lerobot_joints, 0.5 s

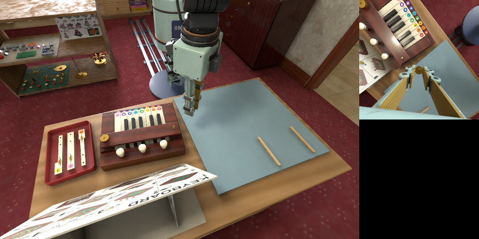R joints 15 51 86 0 44 -57, 886 -230 903, -1 1 -100, -66 75 1, 26. Torso joints 146. Camera 1247 -414 1332, -58 23 -78, 33 94 2
{"j1.pos": 15.2, "j2.pos": 50.7, "j3.pos": 85.6, "j4.pos": 0.4, "j5.pos": 44.1, "j6.pos": -57.1, "grip.pos": 15, "t1.pos": 145.7}

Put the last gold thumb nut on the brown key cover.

{"j1.pos": 16.8, "j2.pos": 51.8, "j3.pos": 82.7, "j4.pos": 0.1, "j5.pos": 45.5, "j6.pos": -101.9, "grip.pos": 9, "t1.pos": 145.7}
